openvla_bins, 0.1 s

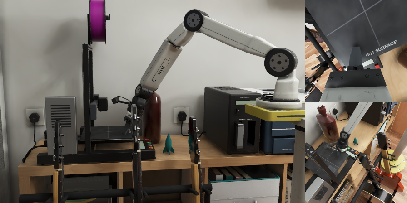R -117 125 1247, -43 87 23, 24 -14 96, 0. Camera 406, 0 -99 -15

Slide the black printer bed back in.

123 128 127 128 128 128 0
